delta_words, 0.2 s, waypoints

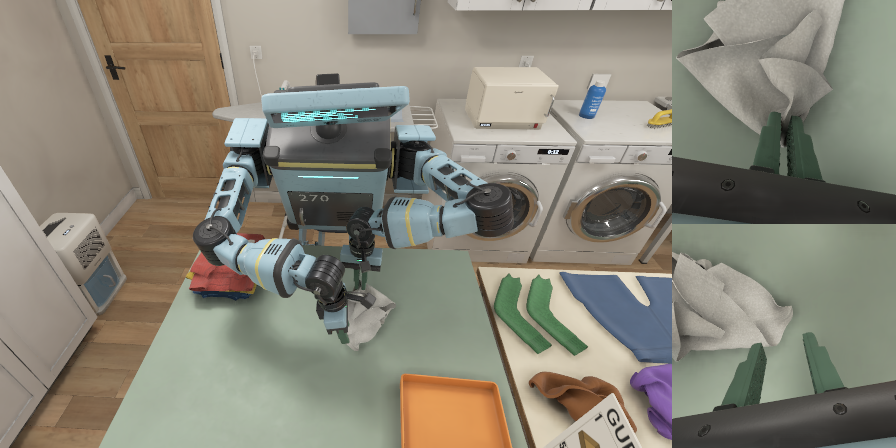R 11 801 576, 20 98 3, -2 4 -100, 37. L 60 823 751, -1 99 -11, -98 1 18, 8. Base. Camera 869, -1 62 78, 100 1 0

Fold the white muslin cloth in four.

R right 21 down 21 away 4 ccw 1 tipleft 3 L right 0 close 4 B500500500
